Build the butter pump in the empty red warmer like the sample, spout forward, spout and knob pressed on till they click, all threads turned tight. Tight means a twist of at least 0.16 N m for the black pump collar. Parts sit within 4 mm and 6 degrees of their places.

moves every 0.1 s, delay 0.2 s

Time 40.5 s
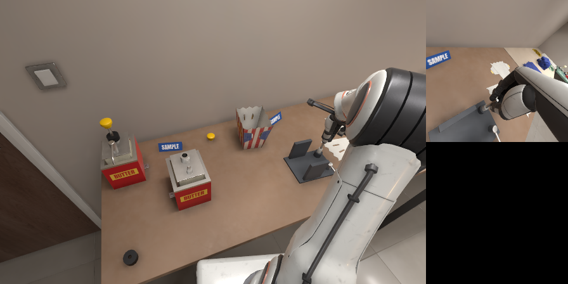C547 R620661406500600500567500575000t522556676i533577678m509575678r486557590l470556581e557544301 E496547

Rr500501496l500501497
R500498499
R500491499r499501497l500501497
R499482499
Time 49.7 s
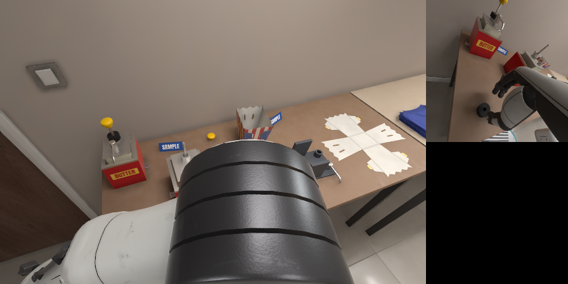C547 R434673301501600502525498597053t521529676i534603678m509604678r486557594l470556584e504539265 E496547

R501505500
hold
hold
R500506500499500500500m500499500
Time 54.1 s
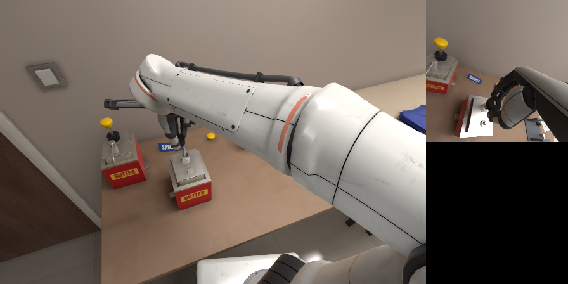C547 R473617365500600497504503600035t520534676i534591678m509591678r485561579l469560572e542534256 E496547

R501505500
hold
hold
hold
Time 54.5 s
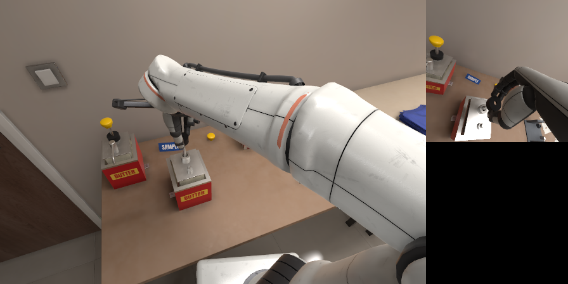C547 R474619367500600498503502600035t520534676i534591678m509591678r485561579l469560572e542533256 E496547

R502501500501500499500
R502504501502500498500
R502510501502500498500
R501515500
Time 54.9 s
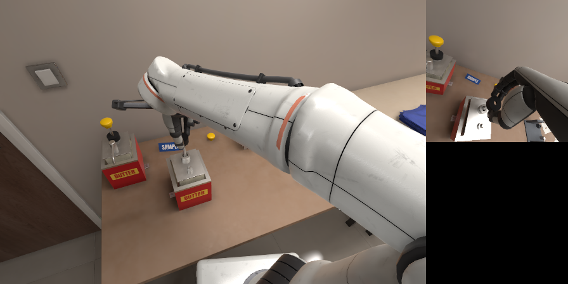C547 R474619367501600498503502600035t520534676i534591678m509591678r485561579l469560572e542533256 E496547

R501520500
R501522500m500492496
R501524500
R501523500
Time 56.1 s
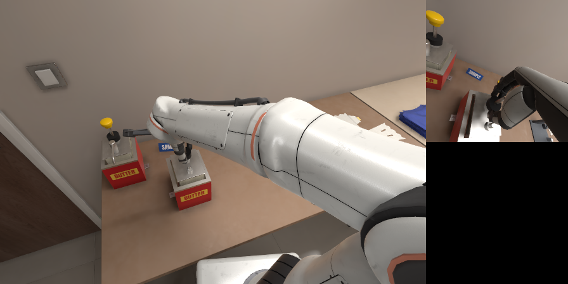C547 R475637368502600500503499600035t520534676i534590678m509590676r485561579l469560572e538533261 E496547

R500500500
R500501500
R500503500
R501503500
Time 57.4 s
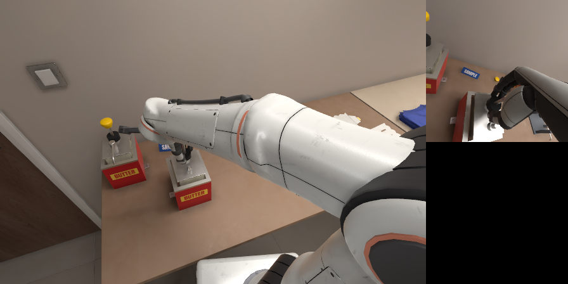C547 R475638368503600500522500598035t520534676i534590678m509590677r485561579l469560572e535533265 E496547

R501500499499552498500
R501500499499553499500
R501500499499553499500
R501500499499553499500
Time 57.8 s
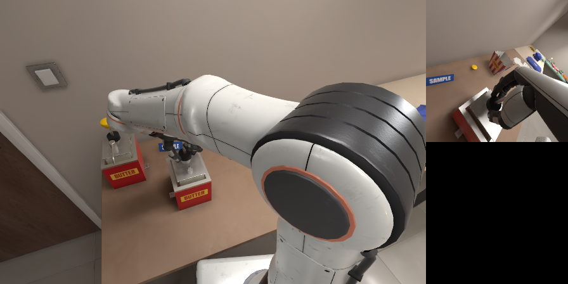C547 R475638367501600498581500558035t520534676i534591678m509591677r485561579l469560572e520536279 E496547

R500500499499552500500
R500500499499545500500
R500500499499537500500t502511498i499495499m500494498
R501500499499522500500t501504500i500498500m500498500
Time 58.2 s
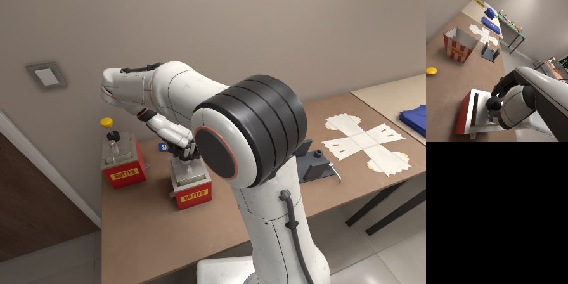C547 R475639367500600498598500482035t519534676i534591678m509591677r485561579l469560572e508543295 E496547

R501499499500506501500t500499500i500501500m500501500
R499499500502488500500t500499500m500501500
R497499501503473499500t500498500i500502500m500502500
R498499501503461499500t500498500i500502500m500502500
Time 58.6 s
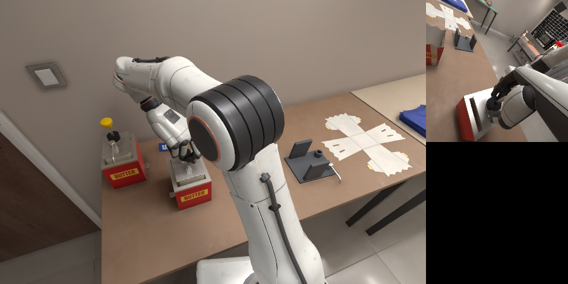C547 R475639366499600498587500450037t519533677i534592678m509592678r485561579l469560572e506547301 E496547

R500499500502452500500t500496500i500505500m500506500r500499501l500499501
R501498499500448500500t501499500i499507499m500508500r500498506l501498505
R501498498500448500500t501501500m500506500r500498505l501498504
R502498498501448500500t502502500i500502500m500502500r500498509l501498507
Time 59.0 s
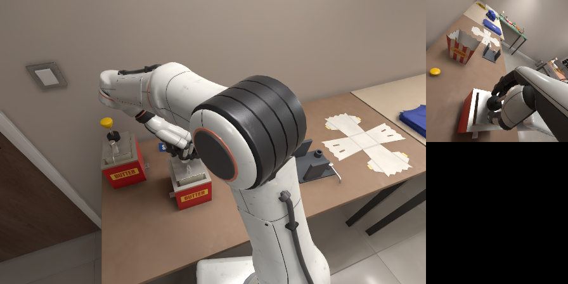C547 R474639367500600500600500504044t519531676i534596678m509596678r485561580l468559572e509541290 E496547

R502498498501449501500r500500505l500500505
R502498498501450501500r500501505l500500504
R502498499501451501500t500502500i500499500m500499500r500499505l501499505
R502498499501456501500t500505500i500495500m500495500
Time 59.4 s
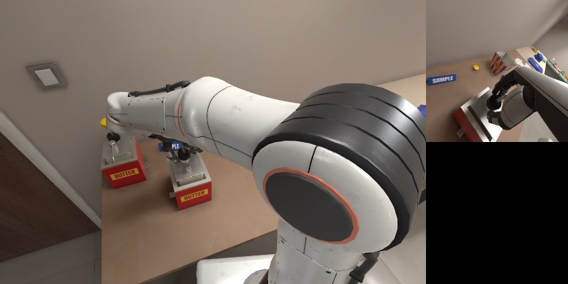C547 R474639367500600500567500574048t521532676i534601678m509601678r486558589l469557580e525534274 E496547

R502498499501464501500l501499502
R502498500501479501500t500504500i500499500m500495500
R501499500501493501500t500503500m500495500
Rt500503500m500495500
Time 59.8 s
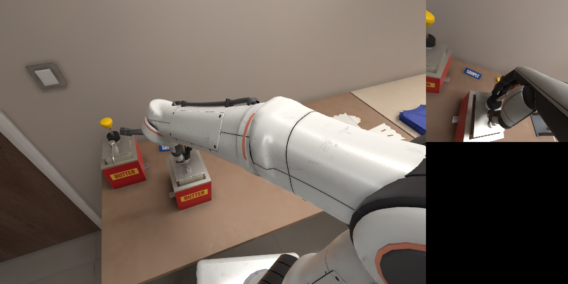C547 R474639367501600500507500600040t521536676i534598678m509597678r486557594l469556585e538533261 E496547

R501499500500502501500t500502500i499497500m500499500
R501499500500512500500t501506498i499495499m500497498r500500497l501501497
R501499500500524500500t501511497i499493498m500495497r500500496l501501496
R500500500501536500500r500500496
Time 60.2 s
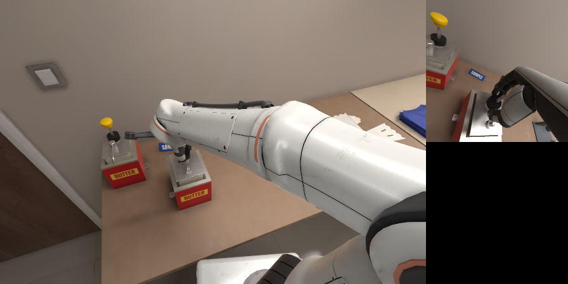C547 R474639367500600501501499600038t521537677i534598678m509594678r486557594l469555585e539533260 E496547

R500499500500545500500t501512498m499495499r500500496l501501496
R500498500500550500500r500500496
R499499501500552499500t502511498i499494499r500501496l501501497
R499499501499553499500m500494498r500501496l500501497
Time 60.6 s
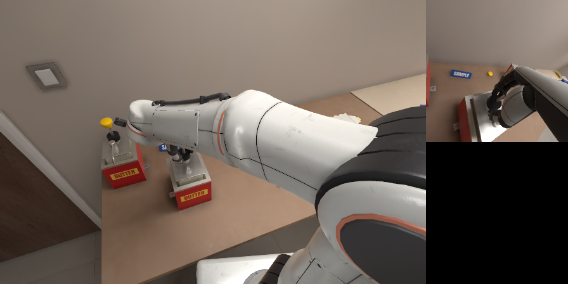C547 R474639367499600501550500587036t521538676i534596678m509594677r486557589l470557580e530533269 E496547

R500499501499552500500
R501499501499552500500r500501496l500501497
R501499501499552500500
R500499501499547500500r500501497l500501497
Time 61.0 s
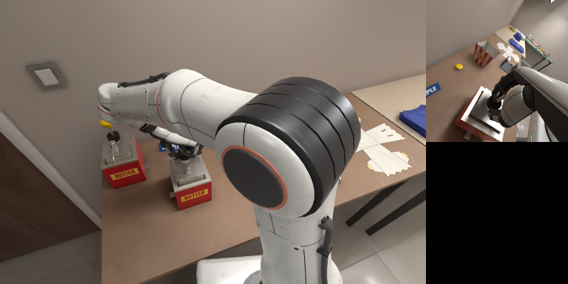C547 R474639367499600502597500525035t520538676i534596678m509594678r486558584l470558576e513538285 E496547

R500499500499539500500t503510498i499495499m500495498
R501499500499524500500t501504499i500498499m500498499r500501500l501500500
Rt499500500i500500499m500501500r500500501l500499502
R501498499500492501500t500499500i500501500
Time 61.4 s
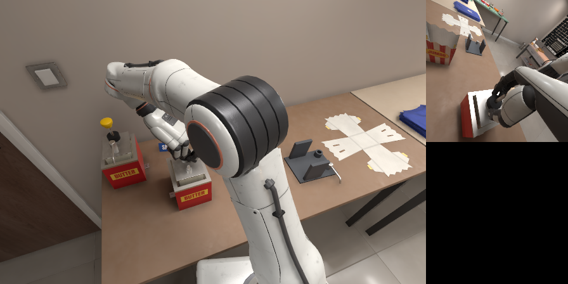C547 R474639367500600501590500457035t521538676i534597678m509594678r486559580l469559572e505546299 E496547

R501498499500477501500t500498500i500502500m500502500
R501499498500463500500t500498500i500502500m500502500
R501499499500454500500t500496500i500503500m500504500
R501498498500448500500t500497500i500502500
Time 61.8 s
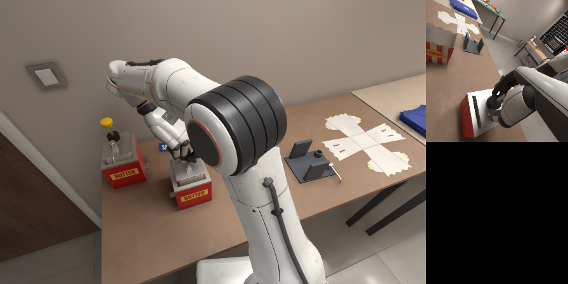C547 R474639367500600501594501465039t520537676i534598678m509596678r486559581l469558574e506545298 E496547

R502498498501448500500i500500501m500503500r500499503l501500502
R502499498501449500500i500499500r500497504l501498505
R502499499501448500500t501499500r500499508l500499505
R501499499501448500500l500500504
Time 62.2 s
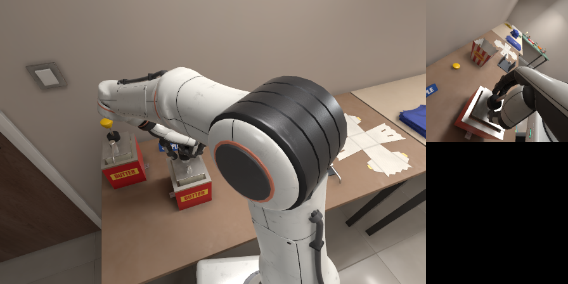C547 R474639367500600500592500538046t520533676i534601678m509600678r486559582l469558575e515537283 E496547

R501498498501449500500t501500500m500499500r499500506l501499506
R502498498501455501500t500505500i500496500m500495500r499500505l501498505
R502499499501463502500m500495500
R502499500501476501500t500504500i500496500m500500499r500500501
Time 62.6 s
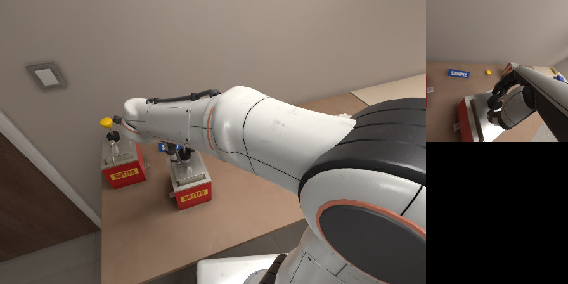C547 R474639367501600500538500593046t521533676i534600678m509601678r486557591l469557582e532533267 E496547

R502498500501491501500t500504500i500502500m500502500
Rt500499500i500499500m500499500
Rt500504499i499496499m500495499r500500498l501500498
Rt501509498i499494499m500493498r500500496l501501496
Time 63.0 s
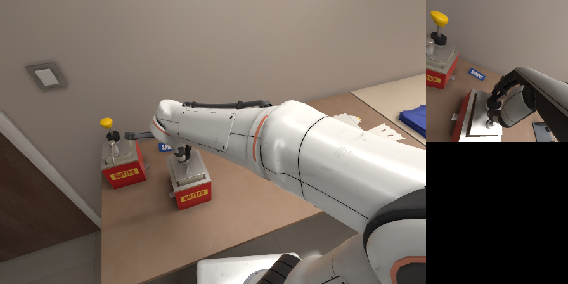C547 R474639367501600500500500600040t521537677i534598678m509599678r486557594l470555585e539533260 E496547

R501499500500508500500t501511497i499493498m500494498r500500496
R501499499500521500500r500500496l501501496
R500499500500534500500t501511498r500500496l501501496
R499499500500544500500i499494499m500495499r500501496
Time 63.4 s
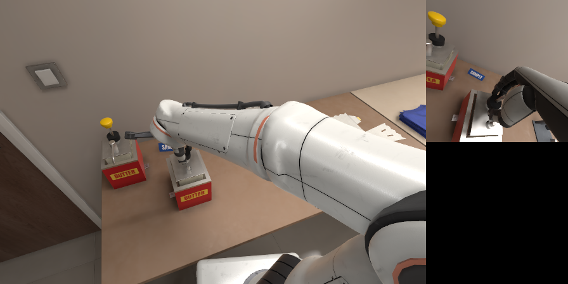C547 R474639367500600501503499600036t521538676i533597678m509595677r486557591l470556582e538533261 E496547

R499499500500550500500r500501496l500501497
R499499501500552500500
R500499501499551499500r500501496l500501497
R500499501499553499500
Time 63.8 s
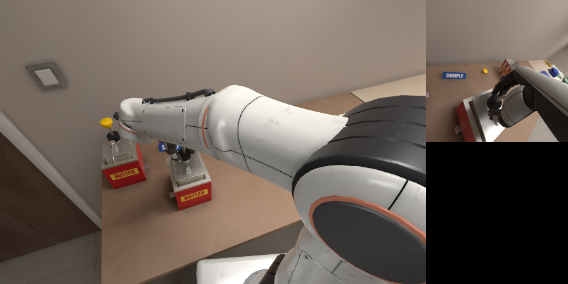C547 R474639367499600501563500577036t520539676i533597678m509595678r486557585l470557577e527534272 E496547

R500499500499552500500t503511497r500501497l500501497
R500499500499553500500r499502498
R500499501499548500500
R500500501499540501500
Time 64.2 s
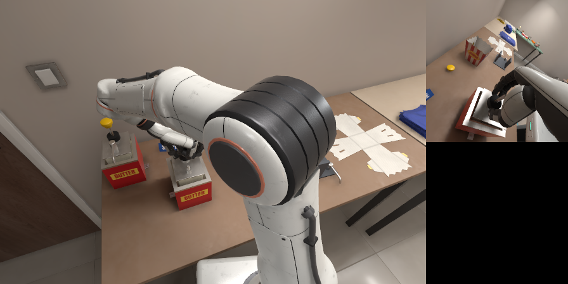C547 R474639367500600502600500509036t520539676i533597678m509595678r486558581l469559574e511540289 E496547

R501499500499526501500t501505499i500497499m500497499
R501498499499512501500t500500501i500499500m500500501r500499500
R501499499500496500500t500499500i500501500m500501500
R501499499500480500500t500499500i500502500m500502500
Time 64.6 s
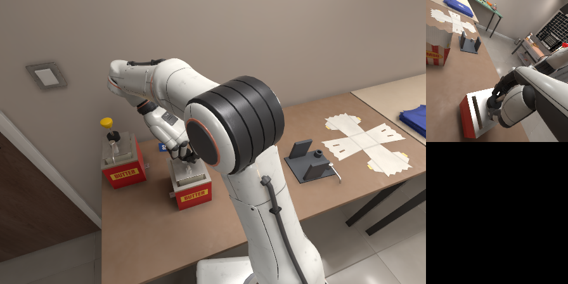C547 R474639367500600501588500452036t521539676i534597678m509595678r486560580l469559573e505547301 E496547

R501499499500466500500t500498500i500502500m500503500
R501499498500455500500t500497500i500503500m500503500
R502498498500450500500i500501500m500503500
R502498498500447500500t500498500r500499503l501498503
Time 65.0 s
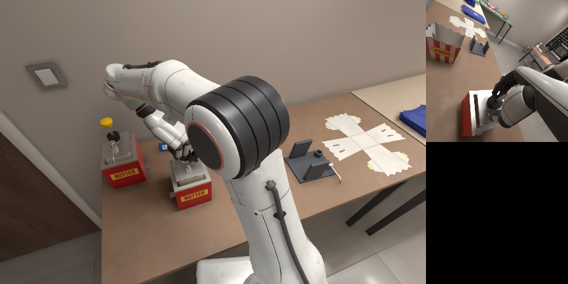C547 R474639367500600500597500477041t521537677i534599678m509598678r486559580l469559572e506544296 E496547

R502498498501448500500t500498500r500499508l500499505
R501499498501448500500r500499508l501496506
R501499499501449500500r500500504l501498507
R502499499501449501500r500500503l501499506
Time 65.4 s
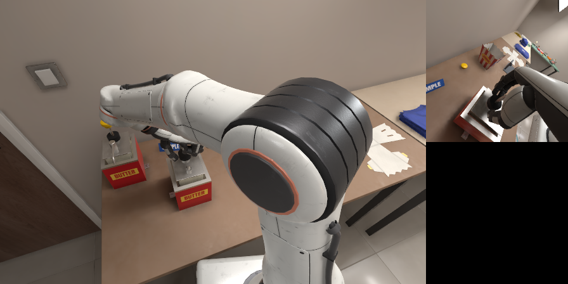C547 R474639367500600500590500544045t521534677i534600678m509601678r486558582l469558574e519536280 E496547

R502499498501454501500t501505500i500495500m500494500r500500505l500500505
R502498498501461501500r500500505
R501498499501473501500t500505500i500495500m500494500
R501499500501488501500t500499500i500499500m500499499
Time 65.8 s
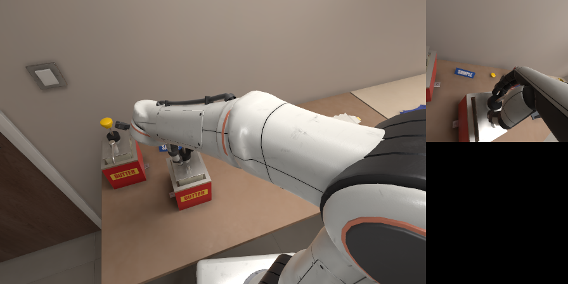C547 R474639367501600500525500597044t521534677i534599678m509599678r486557591l470555584e534533265 E496547

Rt500504499i500497499m500498499r500500499l501500499
R501499500500501501500t500509498i499495499m500496498r500500496l501501496
R501499500500507501500t501513497i499494498m500495498r500500496
R501499500500519501500r500500496l501501496
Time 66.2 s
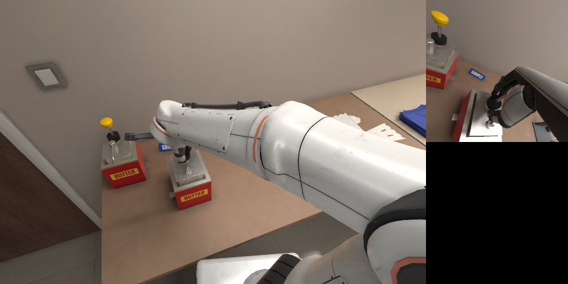C547 R474639367501600501501499600039t521536677i534597678m509595678r486557594l469555585e538533260 E496547

R500499500500531500500t501511498i499494499m500495499r500500496l501501496
R500499500500541500500t502511498i499493499r500501496
R500499500500549500500r500501496l500501497
R500499501500551499500m500494498r500501496l500501497
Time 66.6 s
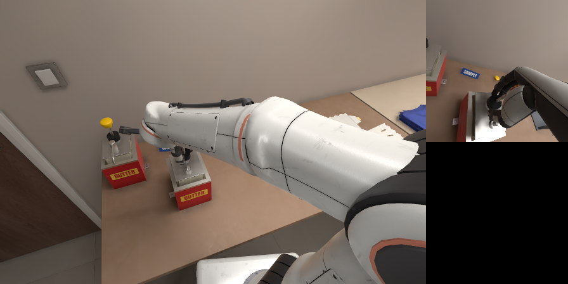C547 R474639367499600500527500596036t521538676i534596678m509595678r486557588l470557579e535533264 E496547

R499499501499551499500r500501496l500501497
R499499500499551500500
R500499501499553500500t502512497r499501497l500501497
R501499501499553500500
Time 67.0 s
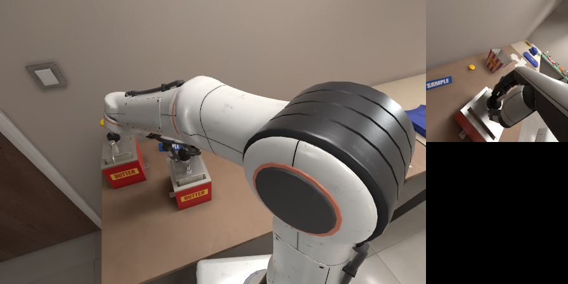C547 R474639367499600501586500551036t521538676i534595678m509594678r486558583l470558575e519536279 E496547

R501499501499550500500r499502498
R501499500499542500500
R501499500499530501500t501507499i499496499m500497499
R501499500499515501500t500501500i500499500m500499500r500499500
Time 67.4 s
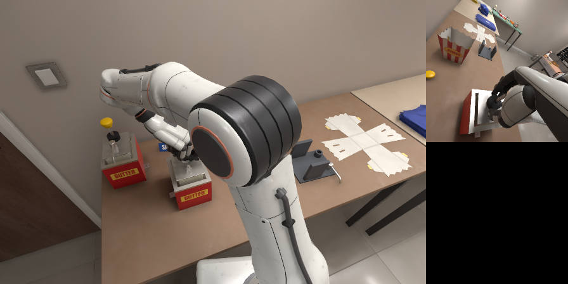C547 R474639367500600502597500476036t521538676i534595678m509595678r486559580l469559572e507544296 E496547

R501498499499499500500t500499500i500501500m500501500
R501498499500482500500t500499500i500502500m500501500
R501499499500468500500t500498500i500502500m500502500
R501499498500457500500t500498500i500502500m500503500
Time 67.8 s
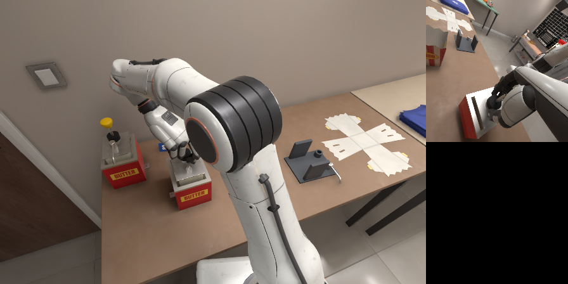C547 R474640367500600501588500452038t520536677i534596678m509595678r486559580l469559572e505547301 E496547

R501499498500451500500t500497500i500503500m500504500
R502498498500448500500r500499503l500499502
R502498499501447500500r500499506l500499504
R501499499501448500500t501499500r501499505l500498504
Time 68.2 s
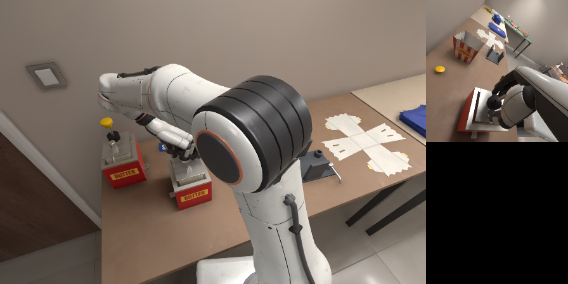C547 R474640367500600500599500511044t520534676i534600678m509599678r486559580l469559572e510541289 E496547

R501499498501449500500r500499508l501498507
R502499498501450501500l501500505
R502499498500452501500t500504500i500495499m500495499r499500507l501499507
R502499498501460501500t500505500i500493499m500494499r500500504
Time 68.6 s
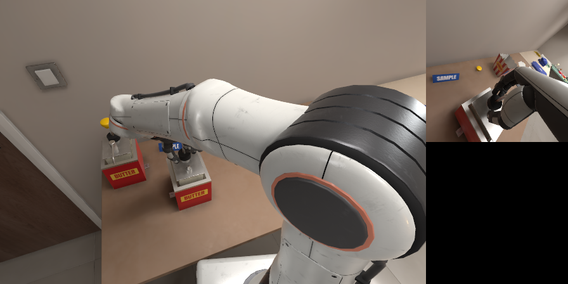C547 R474640367500600500569500573047t521533676i534601678m509600678r486558585l469557577e526534273 E496547

R502498499501470501500i500494500m500495500
R501498499501485501500t500504500i500501500m500501500
R501499500501496501500t500502500i499499500m500500499
Rt501506499i499496499m500497499r500500497l501500498
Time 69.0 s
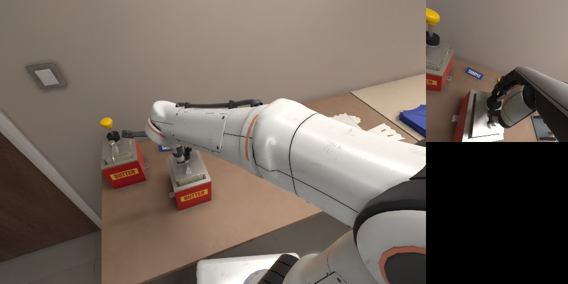C547 R474640367501600500509500600039t521536676i534597678m509596678r486557594l470555584e538533261 E496547

Rt501510497i499493498m500494498r500500496l501501496
R501499500500504500500t501511497r500500496
R501499500500516500500t501512498i500494499m500494499r500500496l501501496
R500499500500530501500t501512498r500500496l501501497
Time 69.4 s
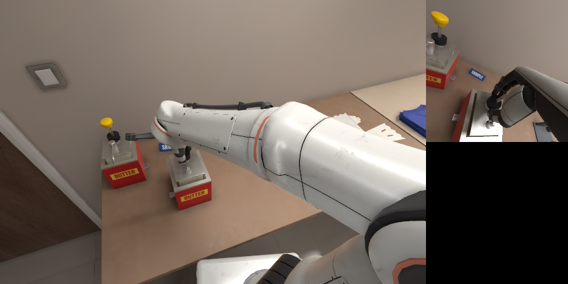C547 R474639367500600501501499600037t521537676i533596678m509595677r486557591l470556582e539533260 E496547

R500499500500541500500i499494499r500501496l501501497
R500499500500547500500t502512497m499494498r500501496l500501497
R499499500500551499500
R499499501499552499500t503512497r499501496l500501497
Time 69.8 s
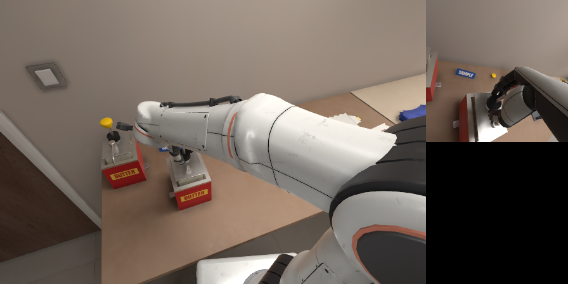C547 R474639367499600501540500592036t520538677i534596678m509595678r486557586l470557578e532533267 E496547

R499500501499553500500
R500499501499552500500r499501497l500501497
R501499500499552500500
R501500500499551500500r500502498
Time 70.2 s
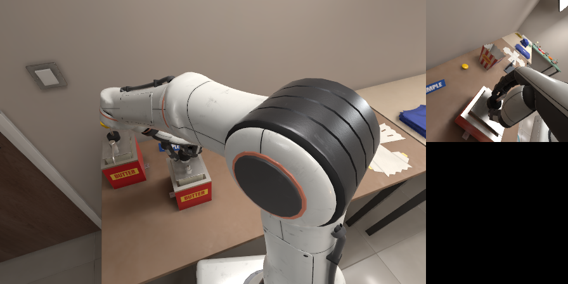C547 R474639367499600502593500536036t520538676i534596678m508595678r486558582l470559574e515537283 E496547

R501500500499544500500
R501499500499533500500t501508498i499495499m500496499
R501498500499518501500t500502500i500499500m500499500r500499500
R501499500499503501500t500499500i500501500m500501500r500499501
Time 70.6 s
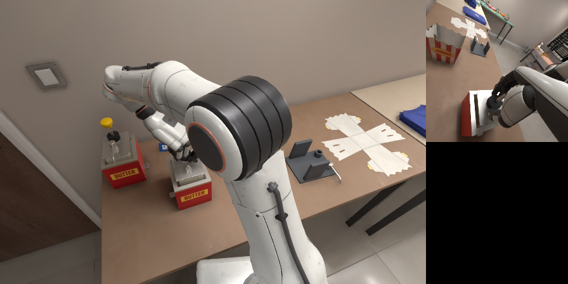C547 R474640367501600502593500464036t521538676i534596678m508594678r486560580l469559572e506546298 E496547

R501499499500485501500i500501500m500501500
R501499499500471500500t500498500i500502500m500502500
R501499498500459500500t500498500i500502500m500503500
R501499499500451500500t500497500i500503500m500504500
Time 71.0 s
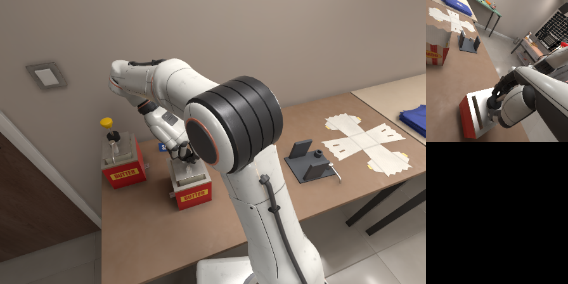C547 R474640367500600501591500458039t521536677i534597678m508596678r486559580l469559572e505546299 E496547

R501498498501448500500m500502500
R501498498501447500500m500501500r500499503l500499502
R502498498501448500500t501499500m500501500r500499506l501497508
R502499498501449500500r500499505l500499506
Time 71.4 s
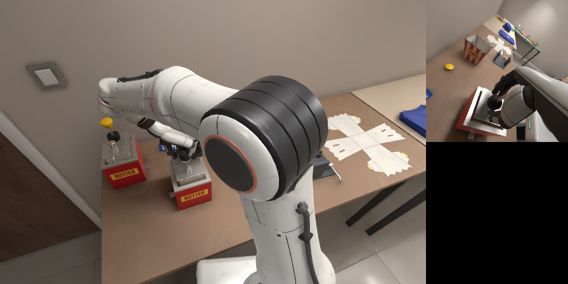C547 R474640367500600500599500517045t520534677i534600678m508599678r486559580l469559572e513539286 E496547

R502499498501449500500r500499508l500499503
R502499498500451501500t500503500i500496500m500497500r500499508l501499506
R502499499500459501500t500505500i500494500m500495500
R502499499501468501500i500494500m500495500
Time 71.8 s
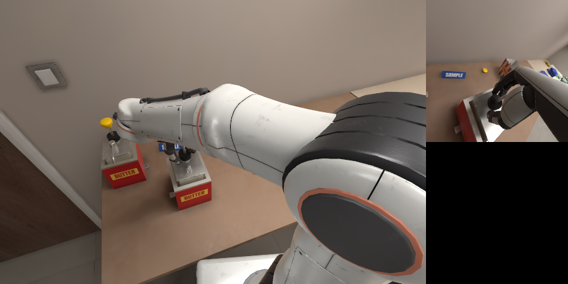C547 R474640367501600500548500588047t521533676i534601678m508601678r486557588l469557579e530533270 E496547

R501499499501482501500t500504500i500499499m501501500
Rt500499500
Rt500503499i499495499m500497499r500501499l500500499
R501499500501503501500t500508498i499492499m500493498r500500496l500500496
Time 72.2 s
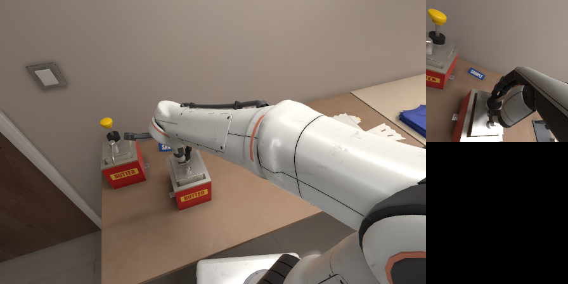C547 R474640367501600500501500600038t522537677i534597679m509597678r486557594l470556584e538533261 E496547

R501499500501514501500t501512498i499491499m500492498r500500496l501500496
R501499500500527500500r500500496l501501496
R500499500500538500500r500500496l501501496
R500499500500546500500r500500496
